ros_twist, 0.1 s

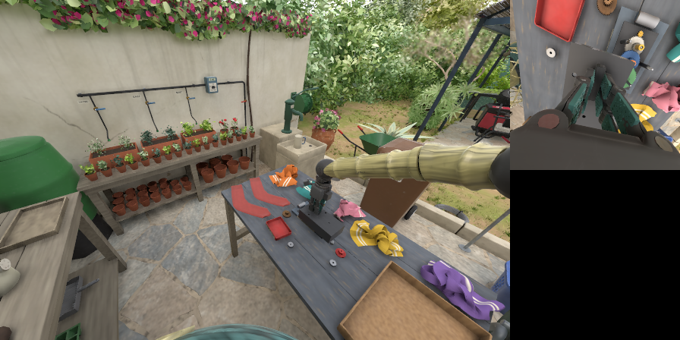R 766 185 185, -1 0 -100, 95 -31 -1, 14. Base. Camera 120 54 811, 65 51 -56, 62 -78 0

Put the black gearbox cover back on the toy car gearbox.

twist: {linear: {x: 0.246, y: 0.098, z: 0.051}, angular: {x: 0.00, y: 0.00, z: 0.00}}
gripper: {position: 0.008}
cmd_vel: {linear: {x: 0.000, y: 0.000}, angular: {z: 0.00}}
